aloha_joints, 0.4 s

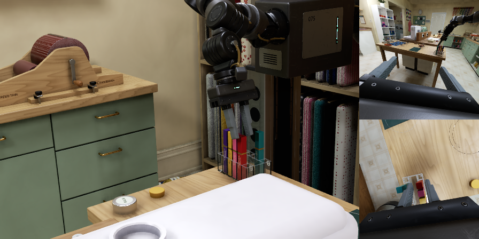R joints -36 120 7 66 -44 33 -77, 520 -730 129, 36 -3 -93, -8 -100 0, 31. L joints 41 8 -7 123 -78 -20 -115, 515 -5 227, 37 -93 -7, -92 -35 -16, 110. Torso joints 605. Camera 1431 -1518 534, -79 53 -29, 57 82 -5
[0.723, 0.132, -0.129, 2.153, -1.358, -0.344, -1.998, 1.00, -0.620, 2.092, 0.123, 1.151, -0.773, 0.572, -1.345, 0.28, 0.605]

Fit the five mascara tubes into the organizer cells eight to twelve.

[0.723, 0.132, -0.129, 2.153, -1.358, -0.344, -1.999, 1.00, -0.632, 2.086, 0.126, 1.154, -0.762, 0.563, -1.341, 0.28, 0.605]
